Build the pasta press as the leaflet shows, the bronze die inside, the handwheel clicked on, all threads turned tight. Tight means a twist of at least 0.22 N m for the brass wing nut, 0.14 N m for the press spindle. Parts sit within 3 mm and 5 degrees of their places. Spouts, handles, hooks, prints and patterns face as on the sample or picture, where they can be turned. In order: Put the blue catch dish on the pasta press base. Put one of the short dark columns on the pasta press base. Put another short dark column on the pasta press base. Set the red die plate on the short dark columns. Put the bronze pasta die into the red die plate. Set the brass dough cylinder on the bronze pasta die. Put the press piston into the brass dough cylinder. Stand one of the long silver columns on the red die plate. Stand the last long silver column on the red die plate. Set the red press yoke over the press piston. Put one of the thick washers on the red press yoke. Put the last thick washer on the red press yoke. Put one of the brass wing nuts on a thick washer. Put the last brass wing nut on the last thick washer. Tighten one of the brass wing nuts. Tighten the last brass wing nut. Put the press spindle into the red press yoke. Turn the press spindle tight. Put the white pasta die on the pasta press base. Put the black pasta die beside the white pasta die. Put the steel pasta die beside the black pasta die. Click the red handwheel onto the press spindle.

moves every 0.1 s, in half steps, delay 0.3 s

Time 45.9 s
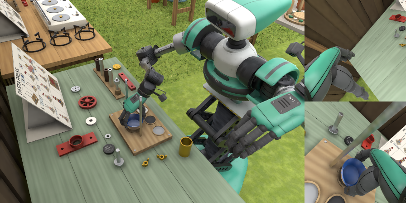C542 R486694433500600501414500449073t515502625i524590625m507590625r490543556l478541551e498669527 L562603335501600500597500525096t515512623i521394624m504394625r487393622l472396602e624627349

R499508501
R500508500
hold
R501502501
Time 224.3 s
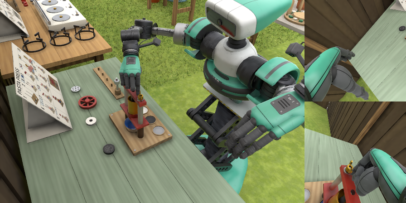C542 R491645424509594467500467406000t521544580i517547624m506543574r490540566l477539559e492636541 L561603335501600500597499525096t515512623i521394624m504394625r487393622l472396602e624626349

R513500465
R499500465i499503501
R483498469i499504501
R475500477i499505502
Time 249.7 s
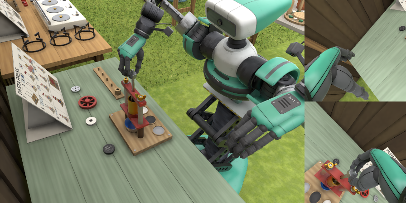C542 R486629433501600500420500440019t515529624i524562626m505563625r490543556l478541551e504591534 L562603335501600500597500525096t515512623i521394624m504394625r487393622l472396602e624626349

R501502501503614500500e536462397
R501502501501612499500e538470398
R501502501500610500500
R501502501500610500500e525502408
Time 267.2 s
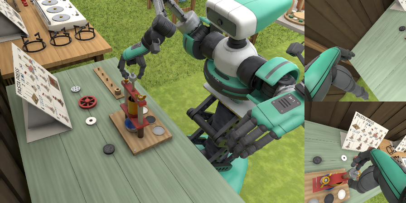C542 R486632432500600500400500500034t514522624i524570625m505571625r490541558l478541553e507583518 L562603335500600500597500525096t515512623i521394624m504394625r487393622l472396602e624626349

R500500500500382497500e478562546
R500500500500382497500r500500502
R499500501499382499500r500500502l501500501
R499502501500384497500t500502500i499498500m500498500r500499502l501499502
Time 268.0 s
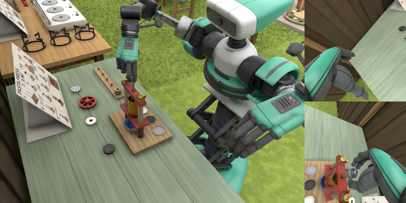C542 R486632433499600500506500400034t515522624i524571625m506572625r490541565l479539559e494609535 L562603335500600500597500525096t515512623i521394624m504394625r487393622l472396602e624626349

R501500499501380499500t500498500i500496500
R503500500501388499500i500496500m500496500e509498384
R503500500501428499500t500501500i500499500m500501500
R501500501503470500500t501515496i499495498m500496498r500500499l500501499
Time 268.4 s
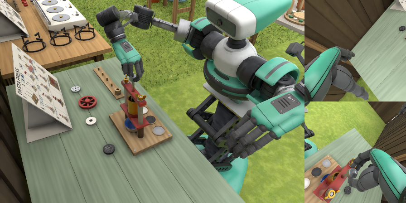C542 R485632433499600500577501436025t515527624i523566625m506566625r490540566l479539560e491613518 L562603335501600500597500525096t515512623i521394624m504394625r487393622l472396602e624627349

Rt502528491i498489496m499490496r500500497l501500497
R500500503501506501500t504534486i498483494m499486494
R501498501501546501500t504532487r500500497l501500497e493496544
R503500500501588501500t505532487i498482494m500486494r500500497l501500497
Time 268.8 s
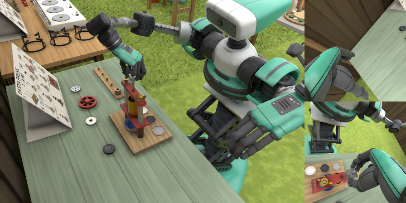C542 R486632432500600500599500484023t515526624i523565625m506564624r490540566l479539560e492613503 L562603335501600500597500525096t515512623i521394624m504394625r487393622l472396602e624627349

R501500501500612500500i497483494e493496613
R501500501497618500500r500500497l500500498
R501500501497618500500r500501497l500500498
R503500500499618501500e522476591
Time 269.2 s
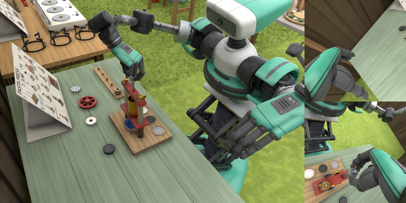C542 R485632432499600501590501456019t514529624i524564625m506562624r490540562l479539556e491613511 L561603335500600500597500525096t515512623i521394624m504394625r487393622l472396602e624626349

R503500500500618500500t507533487r500501498l500501498
R503500500500618500500
R501500499499618501500e528450523
R503500497499618501500r500501499l500501499
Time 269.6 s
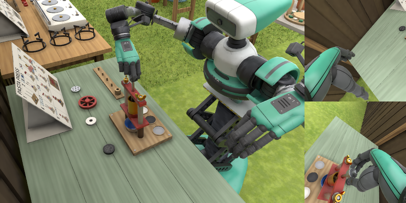C542 R485632433500600501530501405019t513529624i524563625m506563624r490541558l479539553e493610531 L561603335501600500597500525096t515512623i521394624m504394625r487393622l472396602e624626349

R503500497499620501500
R503500497500620500500e526432446
R501500499501620501500t509533486r500501499l500501499
R500500497501620501500
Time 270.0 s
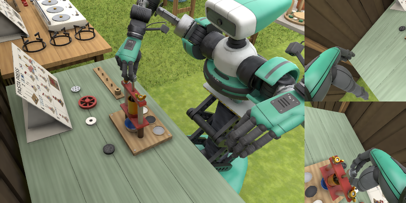C542 R486633433501600500451501413019t513529624i524564625m506563624r490541557l478540552e498601537 L562603335501600500597500525096t515512623i521394624m504394625r487393622l472396602e624626349

R500500497501620501500e531446397
R500500497501618501500
R500500497503618503500e532472390
R500500497501620501500
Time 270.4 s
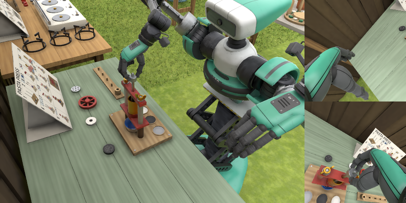C542 R486633433501600499403501477019t514529624i524564625m506563624r490542556l478541551e503589525 L562603335501600500597500525096t515512623i521394624m504394625r487393622l472396602e624627349

R500500497501620501500e532496398
R499500499503612500500e542492408
R499500499501574501500
hold
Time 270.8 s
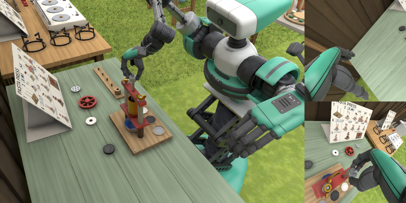C542 R486633433500600499417501555019t514529624i524564625m506563624r490543556l478542551e509583504 L562603335500600500597500525096t515512623i521394624m504394625r487393622l472396602e625626349

R497498500500506500500
hold
hold
R497498500500496500500t504517495i498491497m500493497
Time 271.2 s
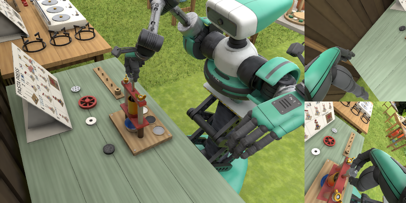C542 R486633433500600500456500590019t514529624i524564625m506563624r490543556l478542551e514582492 L562603335500600500597500525096t515512623i521394624m504394625r487393622l472396602e625626349

R497498500500488500500t500499500i500499500m500499500e507492507
R497498500500454500500i500501500m500501500
R499498499500416500500t500499500i500502500m500502500
R499498499500390500500t500499500i500502500m500502500e485486585
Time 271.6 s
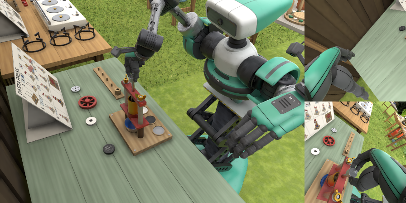C542 R486633433500600500456500590019t514529624i524564625m506563624r490543556l478542551e514582492 L562603335500600500597500525096t515512623i521394624m504394625r487393622l472396602e625626349

R500498500500384500500t500498500i500503500m500502500
R501498501500382500500t500494500i500505500m500506500r500500503l500499503
R501500501500382500500t500495500m500507500r500499504e452544606
R500500500500382500500t500497500m500504500r500498507l501498506
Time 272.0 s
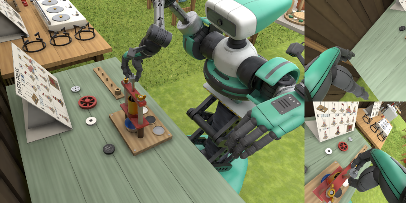C542 R485633433500600500419501558025t515526624i524566625m506566625r490543556l478542551e513580503 L562603335501600500597500525096t515512623i521394624m504394625r487393622l472396602e624627349

R500500500500384500500l501499503
R500500500500384497500r500500504e470564583
R501500501500384497500r500500502l500500502
R499500501499382499500r500500502
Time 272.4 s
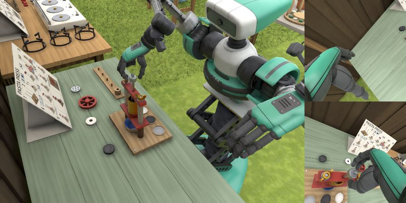C542 R486633432500600500402500479035t514521624i524571625m506572625r490541560l478540554e505586523 L562603335500600500597500525096t515512623i521394624m504394625r487393622l472396602e624627349

R499502501499382499500e474560520
R497502500500382497500t501501500r500500502l500500502
R499500499500382497500t501503500i500498500m500498500
R501500499500382497500t501505500i500495500m500496500e472536446
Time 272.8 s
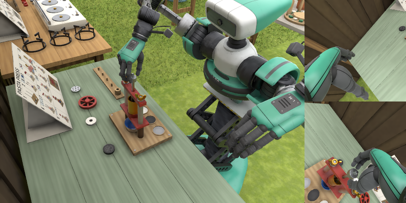C542 R486633433500600501448501415035t514521624i524571625m506571625r490541564l478540557e499600537 L562603335500600500597500525096t515512623i521394624m504394625r487393622l472396602e624627349

R501500499500382497500
R501500499500382497500t500504500i500495500m500496500
R500502500501382499500t500503500i500495500m500496500e488514394
R501500501501382499500t500498500i500495500m500496500
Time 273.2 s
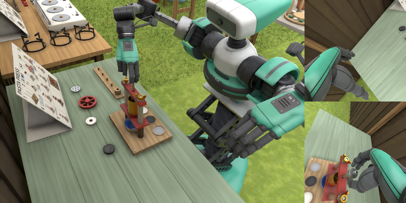C542 R486633433500600501526501404031t515524624i524569625m506570625r490541566l478539559e494609532 L562603335501600500597500525096t515512623i521394624m504394625r487393622l472396602e624626349

R503500500501388499500i499500500m500496501e509500387
R503500500501426499500t500506499i499497499m500498500
Rt501521495i499491497m500493497r500500497l501500498
R500498503501494501500t503533488i498484494m499488493
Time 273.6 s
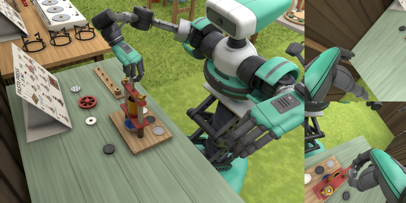C542 R486633433500600500588500453024t516526624i524565626m506565625r490541566l478540559e491612513 L562603335501600500597500525096t515512623i521394624m504394625r487393622l472396602e624626349

R501500501501506501500t503534486i498482493m499486493l501501497
R503500500501546501500t504534486i497481493m499485493r500500497
R503500500501588501500l500500498e491496590
R501500501500612500500m500487494r500500497l500500498
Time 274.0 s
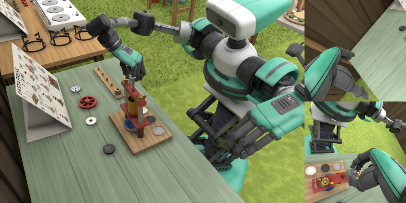C542 R486633433500600500599500484020t515528624i524563625m506563624r490541564l479540558e492612503 L561603335501600500597499525096t515512623i521394624m504394625r487393622l472396602e624627349

R501500501499618499500r500500497l500500498e508486616
R503500500497620500500
R503500500499620501500r499500497l500501498
R503500500500618500500
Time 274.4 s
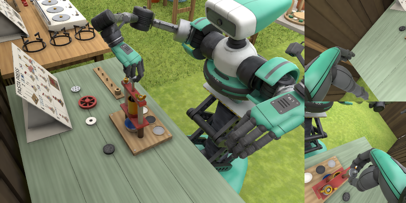C542 R486633433500600501580501439019t514528624i524563625m505562624r490541561l479540555e491611517 L561603335501600500597500525096t515512623i521394624m504394625r487393622l472396602e624626349

R503500500500618500500e529458547
R503500500499618501500t506534486r500501498l500501498
R503500500499620501500
R501500499499620501500e530432471
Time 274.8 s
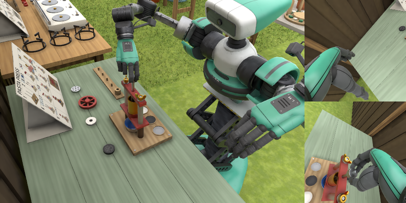C542 R486633433501600501510501400019t514529624i524563625m505562624r490541558l478541553e495608535 L562603335501600500597500525096t515512623i521394624m504394625r487393622l472396602e624627349

R501500499501620501500t507533486r500502499
R501500499501620501500
R501500499501620501500
R501500499501620501500e519462397
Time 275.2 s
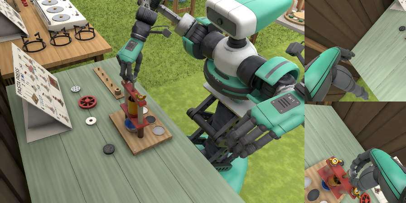C542 R486634433501600500434501425019t513529624i524563625m505562624r490541556l478542551e500597536 L562603335501600500597500525096t515512623i521394624m504394625r487393622l472396602e625626349

R501500499501618501500e526466390
R501500499501618501500
R500500500501620501500t507533486i496480493e533484394
R500500500503620500500
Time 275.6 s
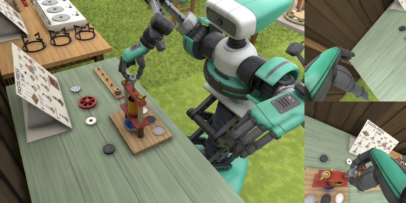C542 R486634433501600499400501497019t514529624i524563625m505562624r490543556l478542551e505586520 L562603335501600500597500525096t515512623i521394624m504394625r487393622l472396602e624627349

R500500500503612500500e533500408
R500500500501574501500
hold
R500498500500506500500
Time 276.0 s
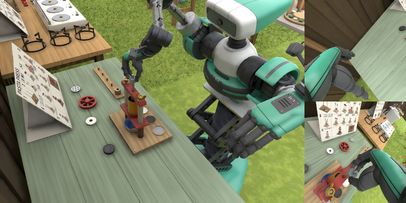C542 R486634433501600499430501571019t515529624i523564626m505562624r490543556l478542551e510583499 L562603335501600500597500525096t515512623i521394624m504394625r487393622l472396602e624627349

hold
hold
R500498500500498500500t502518495i499489497m501493498
R500498500500490500500t500499500i500499500m500499500e506492506
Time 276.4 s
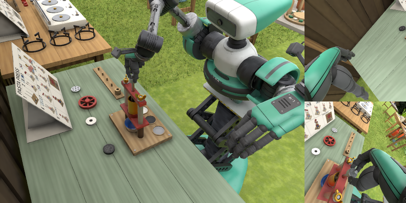C542 R486634433500600500456500590019t516529624i523564626m505562624r490543556l478542551e513583492 L562603335501600500597500525096t515512623i521394624m504394625r487393622l472396602e624627349

R500500500500458500500i500501500m500501500e503484528
R500500500500424500500t500499500i499502500m500502500
R500500500500402500500t500499500i499502500m500502500
R499500499500396500500t500498500i500502500m500502500e482494585
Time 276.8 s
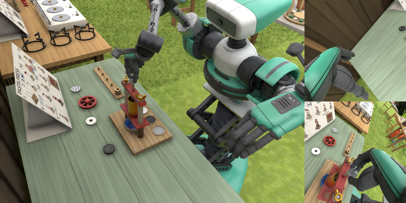C542 R486634433500600500454500589020t516528624i523565626m505562625r490543556l478542551e514583493 L562603335501600500597500525096t515512623i521394624m504394625r487393622l472396602e624627349

R499498499499396499500t499493499i500507499m500508499r500498504l500498503
R500498500499396499500t499495500i501505499m501509500r500499504l500499503e461530594
R501498501500396500500m501505500r500498507l501498506
R500500503500396500500i501500500m501501501l501500504
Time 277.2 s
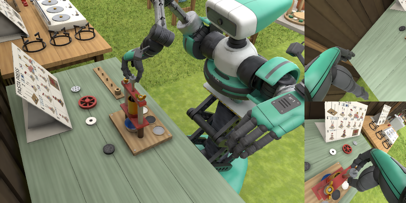C542 R486634433500600500411500546025t516526624i522567626m504565625r490543556l478542551e511580506 L562603335500600500597500525096t515512623i521394624m504394625r487393622l472396602e625626349

R500500500500394500500t500501500r500500504l500500503
R500500500500394500500r500500502l500500502
R500500500499396499500m501500500r500500502e478560561
R501500501500396497500t500503500i500497500m501497500r500499502l501499502
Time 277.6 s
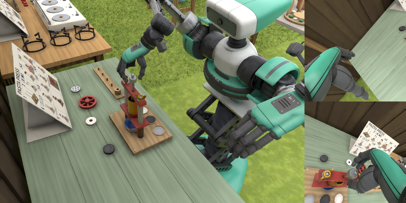C542 R486634432500600500403500475036t515521624i523572625m505572625r490541562l479540556e504587524 L562603335500600500597500525096t515512623i521394624m504394625r487393622l472396602e625626349

R500500500500396497500t500505500i500495500m500495500
R499500501500394497500i500495500m500495500e477550505
R499502501500394497500t500504500i500495500m500495500
R500500500499394499500t499504500i500495500m500495500
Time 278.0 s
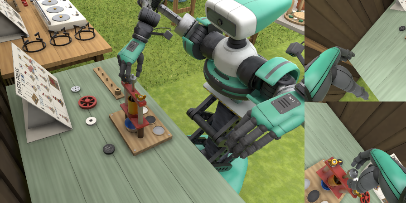C542 R486634432500600500444500417034t515522624i524571625m506572625r490541565l478540558e499599537 L562603335501600500597500525096t515512623i521394624m504394625r487393622l472396602e624627349

R501502499500394497500t499504500i500495500m500495500e476528445
R501500499500400500500t499499500i500494500m500500499
R501500499500434500500t500507498i499496498m500496498
Rt501521494i498491497m500491496r500501498l500500498
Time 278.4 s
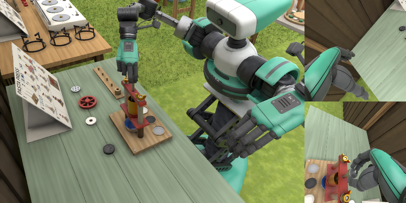C542 R486634433500600500514500401024t516527624i524565626m506566626r490540566l479539559e494609535 L562603335500600500597500525096t515512623i521394624m504394625r487393622l472396602e624626349

Rt503534487i497487495m499485494r500500497
R500500500500506500500t503536485i498484494m499485493l501500497
R500500500500542500500t502530488i498485495m499486494r500500497
R501500499500584500500t502531488m500485494r500500497l501501498e518478558
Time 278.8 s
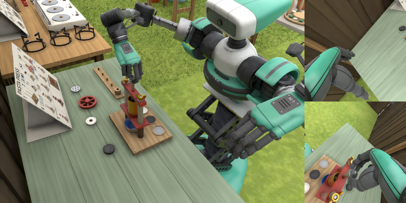C542 R486634433500600500558500418021t516527624i524563625m506563625r490540565l479539559e492612526 L562603335501600500597500525096t515512623i521394624m504394625r487393622l472396602e624627349

R501500499500608500500t502534486i497483494m500484493l500500498
R500500500500612500500t502531488i497485495m500485494r500500497l500500498
R500500500500612500500t503534485i497484493m499483492l500500498
R500500500500612503500t505534485i497484494r500501497l500501498e527446507
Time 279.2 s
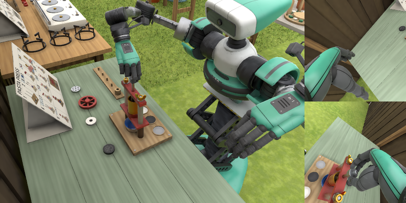C542 R486634433500600501533501406019t516528624i524562625m506563625r490540562l479540556e493610531 L561603335501600500597500525096t515512623i521394624m504394625r487393622l472396602e624627349

R500500500500612503500l500501498
R500500500500612500500l500501498e527432459
R500500500500612500500r499501498
R500500500500612500500
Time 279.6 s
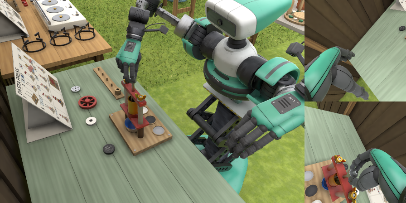C542 R486634433501600500458501409019t515529624i524562625m507563625r490540559l479540553e498602538 L562603335501600500597500525096t515512623i521394624m504394625r487393622l472396602e624627349

R500500500501612501500e530442408
R500500500501606501500m498482492r500502499l500501499
R500500503501570501500t509534485
R500500503500530500500
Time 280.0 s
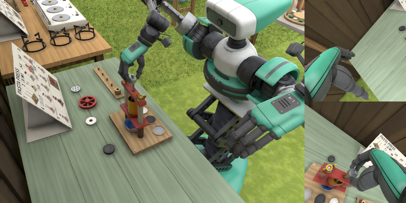C542 R486634433501600500407500464019t514529624i525562625m507564625r490541556l478541551e503590527 L562603335501600500597500525096t515512623i521394624m504394625r487393622l472396602e624627349

R500498506t515533486m498480491
hold
hold
R500500503500528500500t514534485
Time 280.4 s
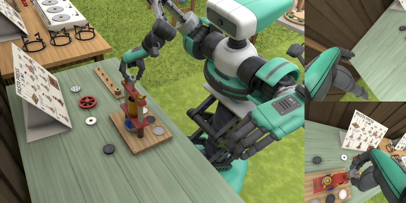C542 R486635432500600500401500513018t508530623i525560625m507565625r490543556l478542550e507583515 L562603334501600500597500525096t515512623i521394624m504394625r487393622l472396602e624627349

R500500503500550500500e515490455
R501500501500542500500t515534485i495484493m501483492
hold
R500498503500506497500
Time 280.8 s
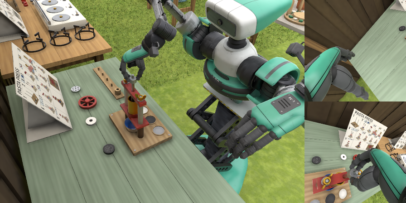C542 R486635433500600500402500519017t510529624i526561625m505563625r490543556l478542550e507583513 L562603335501600500597500525096t515512623i521394624m504394625r487393622l472396602e624626349

Rt518534485i495483493m499482491
R501498501500502500500
R501500501500516500500t519534484
R501500501500542500500
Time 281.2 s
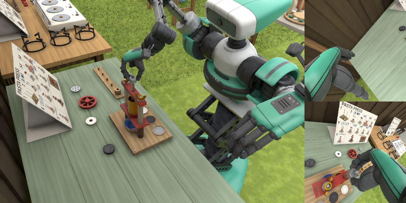C542 R486635433500600500407500537017t509530623i525561625m507563625r490543556l478542550e509582509 L562603335501600500597500525096t515512623i521394624m504394625r487393622l472396602e624627349

R501500499500548500500t520535484
R500500497500530500500
hold
Ri497479492m499486493
